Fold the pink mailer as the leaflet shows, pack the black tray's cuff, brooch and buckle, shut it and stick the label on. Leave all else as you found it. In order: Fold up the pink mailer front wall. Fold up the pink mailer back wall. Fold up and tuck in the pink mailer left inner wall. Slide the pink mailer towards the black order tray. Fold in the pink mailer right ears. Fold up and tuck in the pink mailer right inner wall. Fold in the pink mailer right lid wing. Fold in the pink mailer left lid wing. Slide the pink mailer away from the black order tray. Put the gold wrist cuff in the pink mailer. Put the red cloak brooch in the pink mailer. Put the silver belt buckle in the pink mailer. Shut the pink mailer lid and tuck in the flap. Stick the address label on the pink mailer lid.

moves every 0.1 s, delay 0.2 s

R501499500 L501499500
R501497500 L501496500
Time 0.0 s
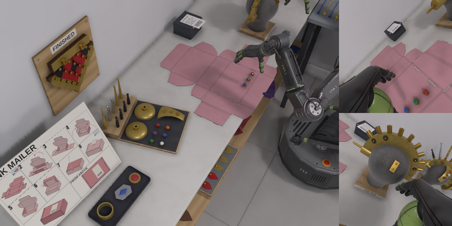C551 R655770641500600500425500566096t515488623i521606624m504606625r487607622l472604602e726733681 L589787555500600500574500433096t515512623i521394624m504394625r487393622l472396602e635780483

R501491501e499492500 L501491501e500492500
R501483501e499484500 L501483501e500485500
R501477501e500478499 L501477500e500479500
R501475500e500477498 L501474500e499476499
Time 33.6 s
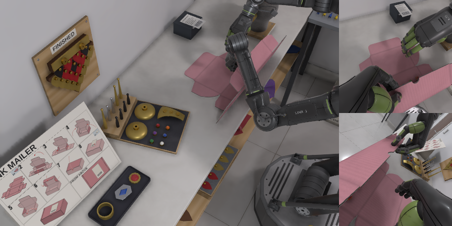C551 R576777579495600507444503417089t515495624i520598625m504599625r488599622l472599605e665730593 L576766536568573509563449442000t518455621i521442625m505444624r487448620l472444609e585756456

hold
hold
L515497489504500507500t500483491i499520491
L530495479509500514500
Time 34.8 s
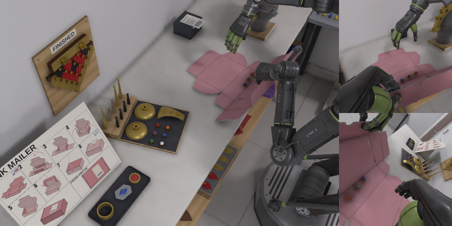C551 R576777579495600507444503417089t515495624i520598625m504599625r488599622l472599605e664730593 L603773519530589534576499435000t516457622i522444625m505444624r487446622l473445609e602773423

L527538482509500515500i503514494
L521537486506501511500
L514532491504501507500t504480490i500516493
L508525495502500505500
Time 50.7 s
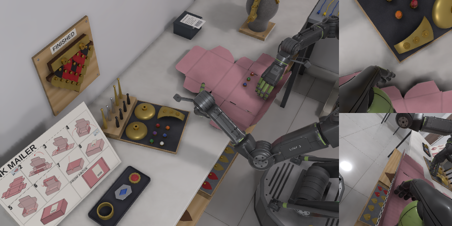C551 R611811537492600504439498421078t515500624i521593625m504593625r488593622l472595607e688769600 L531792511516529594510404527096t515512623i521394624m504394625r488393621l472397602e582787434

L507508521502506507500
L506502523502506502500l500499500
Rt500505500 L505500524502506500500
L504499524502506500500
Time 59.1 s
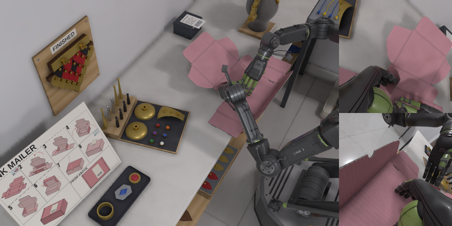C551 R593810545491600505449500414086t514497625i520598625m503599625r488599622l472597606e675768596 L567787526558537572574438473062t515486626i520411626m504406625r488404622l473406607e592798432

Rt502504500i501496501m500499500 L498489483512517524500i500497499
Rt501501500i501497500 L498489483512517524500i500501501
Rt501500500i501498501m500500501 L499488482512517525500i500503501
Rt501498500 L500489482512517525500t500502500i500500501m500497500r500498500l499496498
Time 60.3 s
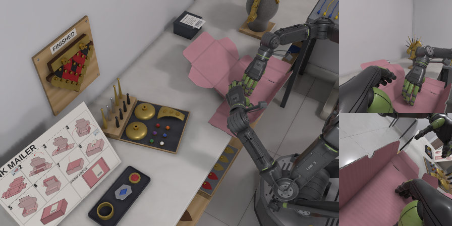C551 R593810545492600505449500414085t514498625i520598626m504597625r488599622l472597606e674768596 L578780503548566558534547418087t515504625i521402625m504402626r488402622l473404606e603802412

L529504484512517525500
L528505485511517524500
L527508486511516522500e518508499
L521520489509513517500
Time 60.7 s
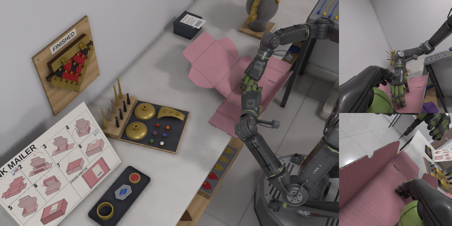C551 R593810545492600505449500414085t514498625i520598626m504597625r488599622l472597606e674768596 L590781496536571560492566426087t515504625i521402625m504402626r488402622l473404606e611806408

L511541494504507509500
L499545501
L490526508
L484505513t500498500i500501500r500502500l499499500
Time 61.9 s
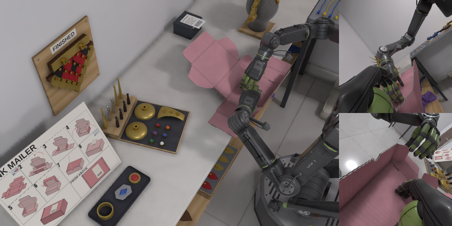C551 R593810544492600505449500414085t513498625i520598626m504597625r488599622l472597606e674768596 L588794507527580554465560428082t515507624i521409626m504409626r488408622l472407608e608807418

L512498521496500502500t500493502i500501500m500500499r500505500l500504501
L511499517497500501500t501484503i500504500m500501500
Lt501491502i500501500m500499500
L501499502t500493501l500501500
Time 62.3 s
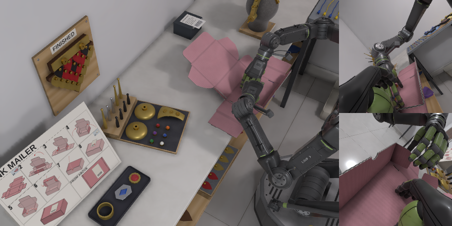C551 R593810545492600505449500414085t514498625i520598626m504597625r488599622l472597606e674768596 L592793516524585548462553424080t515507625i521412626m504412625r488413622l472411609e603806425

Lt500497500i500501500m500501500r500501500l500502500
Li500501500
Lr500502500
Lt500497500i500501500m500502500l500501500
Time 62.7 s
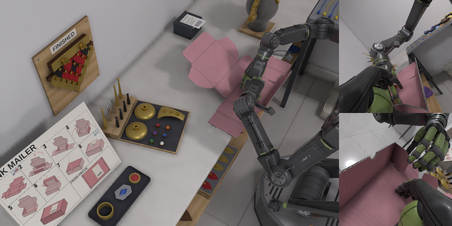C551 R593810545492600505449500414085t514498625i520598626m504597625r488599622l472597606e674768596 L593793517523585547462553424071t515499626i521414626m504413625r488415622l473414609e603806426

L499500501
Lr500501500
L499500501t500497500i500501500m500501500r500502500l500501500
hold
Lt500497500i500501500m500501500l500501500
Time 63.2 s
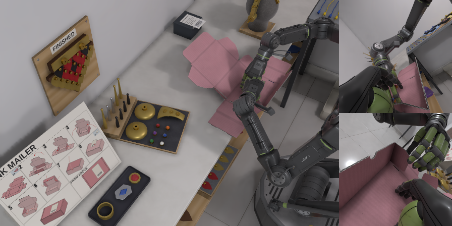C551 R593810545492600505449500414085t514498625i520598626m504597625r488599622l472597606e674768596 L592793518523585547462553424068t515498626i521415626m504415625r488417622l473415609e603806426

Li500502500m500501500l500501500
Lt500497500m500502500r500501500
L499499500l500501500
L492489489i500499500m500500499r500499500l500499500e496497497
L481477472t500506499i500497500m500498500r500495500l500495500e488491488
L474479459t501500500i500503500m500502500r500503500l500503500e488488479
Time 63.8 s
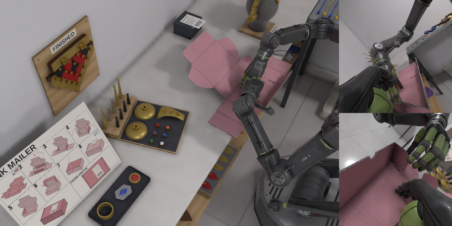C551 R593810545492600505449500414085t514498625i520598626m504597625r488599622l472597606e674768596 L592792517524585547462553424063t514496625i521417626m504417625r488419622l473417609e603806426

L470492454501502500500t501496500i500503500m500501500r500496500l500497500
L468508452501503499500t501493501i500504500
L467519451501504499500t500500499i500496500m500497500
L467525451501505499500t500501499
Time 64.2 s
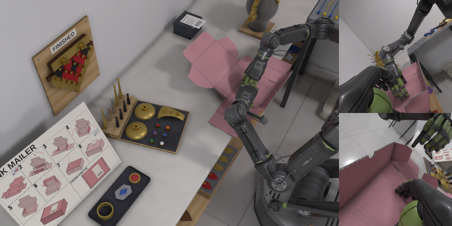C551 R593810545492600505449500414085t514498625i520598626m504597625r488599622l472597606e674768596 L580786499524584548461554425061t515495625i521419626m504418625r488417622l473415610e599801418

L469528453501505499500
L477539465501503499500t500498499e502492479
L488552482t500492500i500505500m500503500r500503500l500502500e507499486
L500543499t500499500i500500499m500501500r500501500l500501500
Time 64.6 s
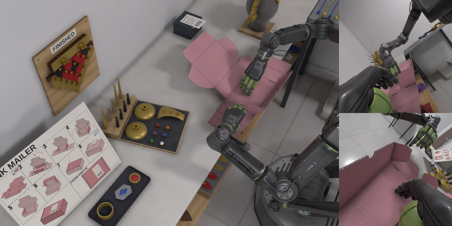C551 R593810545492600505449500414085t514498625i520598626m504597625r488599622l472597606e674768596 L567797479528583548458556429065t515494625i521415626m504415625r488414622l473412609e599798408

L508519511t500493500i500502500m500502500r500502500l500502500
R503512501 L511504517t500499500
L513500518i500503500m500502500r500502500l500502500
L509487514500500500500t500497500r500503500l500503500
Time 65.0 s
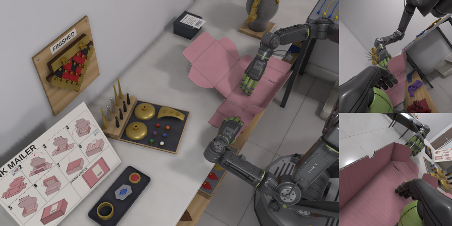C551 R593810544492600505449500414085t514498625i520598626m504597625r488599622l472597606e675768596 L567811479529583548458556429058t515489624i521416625m504416625r488415622l473414609e603800406

L503469509501500499500t500487499i500507500m500504500r500507500l500506500
L500459509t501478497i500510499m500505499
L502459512500500500500t501473494i500513498m500507498
L505462519496500503500t499505500i500498500m499500500r500500499l499500500
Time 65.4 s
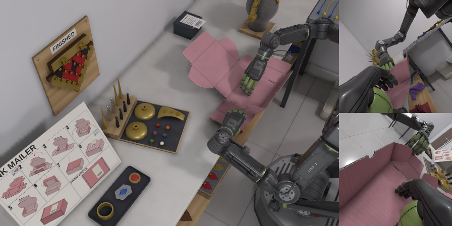C551 R593810544492600505449500414085t514498624i520598626m504597625r488599622l472597606e674768596 L570803484529582549458557429048t516483624i521422625m504419625r488420622l473419609e602800407

L509466528491500505500t498513502i500496501m500501501r500501500l499501500
L514476534487500508500t498519503
L518487537484500510500t499507501i500501500r500502500
L521497539483500510500t500494500m500500499r500505500l500505500
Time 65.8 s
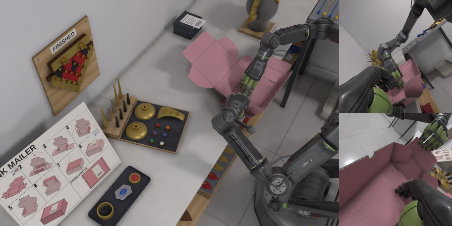C551 R593810544492600505449500414085t514498624i520598626m504597625r488599622l472597606e674768596 L573788493524588541455547425044t515483624i521424625m504422625r488423622l472421609e594795412

L524503540482500511500t501481498i500507499m500502499
L525511538481500512500t502470494i500511498m500505499
L524518535481500512500t503470492i500513497m500506499
L517515523487500508500t500507501i500496501m500501501r500498500l500498500
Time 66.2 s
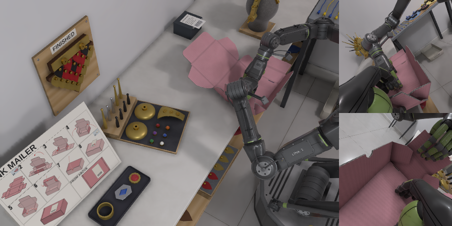C551 R593810544492600505449500414085t514498624i520598626m504597625r488599622l472597606e674768596 L582788509509598515449517416038t515479624i521428625m504424624r488427622l472426609e584789425

L507507509t499519504i500491502l500497500
Lt499523504
Lt500514501
hold
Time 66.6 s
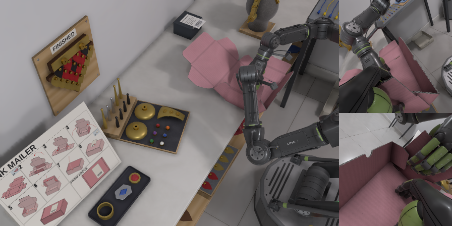C551 R593810545492600505449500414085t514498625i520598626m504597625r488599622l472597606e674768596 L588793516499600499448499415038t515480624i521428625m504427625r488426622l472424609e581786437

L499499499502500499500t500510500i500491500m500491500r500491500l500492500
L496495497506500496500t500513499i500487500m500487500r500487500l500488500
L493493494510500494500t500512499
L491492493512499493500t501508499e509511485
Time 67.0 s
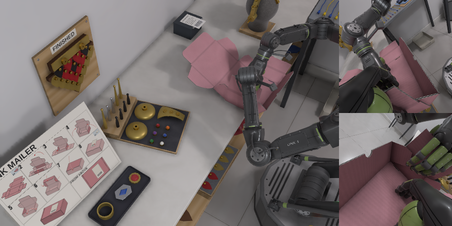C551 R593810545492600505449500414085t514498625i520598626m504597625r488599622l472597606e674768596 L587793516501600502448502415056t515493625i521422626m504422625r488422622l472419610e581786436

L491492493512500492500t501502499
L492492493512500492500t501499500
L492493493512500493500t500496500
L492493493512500493500t500495501
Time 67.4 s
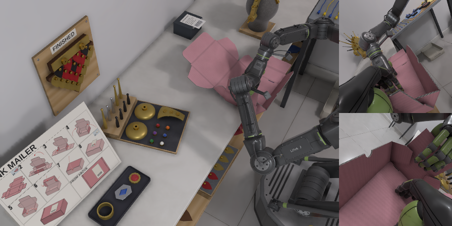C551 R593810545492600505449500414085t514498625i520598626m504597625r488599622l472597606e674768596 L584789514512597520450523417073t515502623i521413625m504414625r488413622l472411609e584790430

L491493493512500492500t499503501i500491500m500491500r500491500l500492497
L488493493510498491500
L485494493509496490500m500492500
L481496492508495488500t500501500
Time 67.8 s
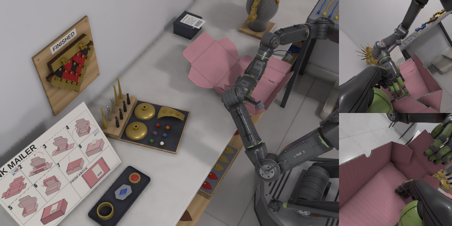C551 R593810545492600505449500414085t514498625i520598626m504597625r488599622l472597606e674768596 L581786511523590537454543423077t515501624i521409626m504409625r488409622l472407608e588794425

L478497491507494486500t500499500
L477497491506493486500
L477497491506492486500t500508499i500494500m500491500r500490500l500493496
L477498492506492486500t500509499i500493500m500489500r500492500l500492496
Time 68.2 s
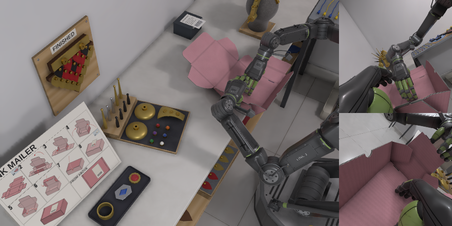C551 R593810545492600505449500414085t514498625i520598626m504597625r488599622l472597606e674768596 L572783508535579550470560425084t515503625i521405625m504404625r488404622l472403606e591796423

L477499494504492486500i500493500m500491500r500492500
L475501499498491485500i500495499r500496499
L473503502493490485500
L472505504490489485500r500499500
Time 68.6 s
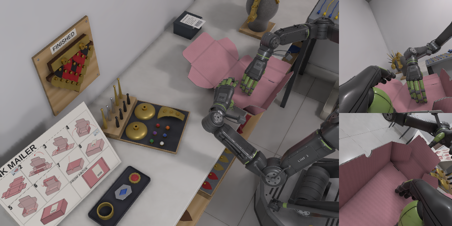C551 R593810545492600505449500414085t514498625i520598626m504597625r488599622l472597606e674768596 L563782505544567560494569428096t515511623i521397625m504394625r488395622l472397603e593798422

L472505504490488485500
L472506504490488485500
L473506505490488485500
L473509506490488484500
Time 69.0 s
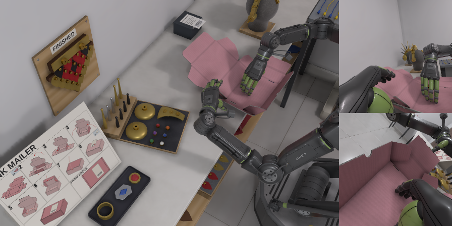C551 R593810545492600505449500414085t514498625i520598626m504597625r488599622l472597606e674768596 L550784507550564558521556420096t515512623i521394624m504394626r488393622l472396602e589794423

L474514508489486483500
L475523513485482482500
L480531518482479481500
L489534522482478481500
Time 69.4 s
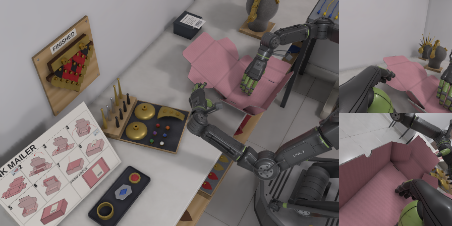C551 R593810545492600505449500414085t514498625i520598626m504597625r488599622l472597606e674768596 L539790510554560559550533420096t515512623i521394624m504394626r488393622l472396602e585791425

L497530522484481483500
L500517514491489491500
hold
hold
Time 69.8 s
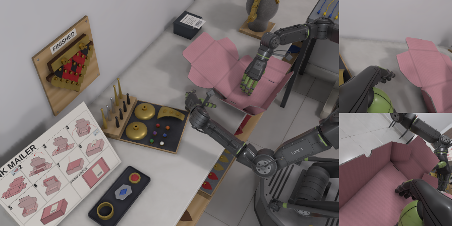C551 R593810545492600505449500414085t514498625i520598626m504597625r488599622l472597606e674768596 L534803519553560559576498435096t515512623i521394624m504394626r488393622l472396602e585790428

L501499499500500500500
hold
L500499500
Lt501504499i500496498m500498499r500499500
